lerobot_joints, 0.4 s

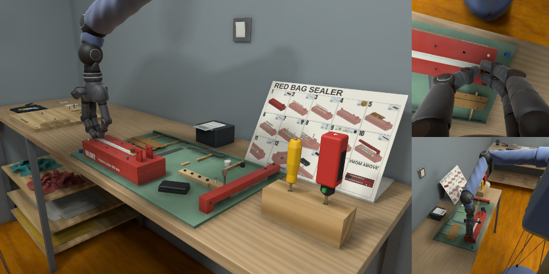R joints 79 4 -110 104 -73 -15 79, 536 151 97, -1 -1 -100, -35 94 0, 0, tips 0 -12 177, 15 8 177, -15 11 178. Torso joints 899. Camera 261 -917 406, 54 79 -30, 82 -57 0
{"j1.pos": 79.2, "j2.pos": 4.4, "j3.pos": -109.7, "j4.pos": 104.1, "j5.pos": -72.9, "j6.pos": -15.1, "j7.pos": 78.9, "grip.pos": 0, "thumb_x.pos": 0.0, "thumb_y.pos": -12.3, "thumb_z.pos": 176.9, "index_x.pos": 15.2, "index_y.pos": 8.4, "index_z.pos": 177.0, "middle_x.pos": -15.2, "middle_y.pos": 10.8, "middle_z.pos": 178.0, "t1.pos": 899.5}

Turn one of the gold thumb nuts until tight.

{"j1.pos": 75.6, "j2.pos": 5.5, "j3.pos": -105.5, "j4.pos": 104.0, "j5.pos": -77.2, "j6.pos": -17.8, "j7.pos": 122.5, "grip.pos": 0, "thumb_x.pos": 0.0, "thumb_y.pos": -8.3, "thumb_z.pos": 175.3, "index_x.pos": 15.2, "index_y.pos": 8.6, "index_z.pos": 177.2, "middle_x.pos": -15.2, "middle_y.pos": 8.0, "middle_z.pos": 176.9, "t1.pos": 898.4}
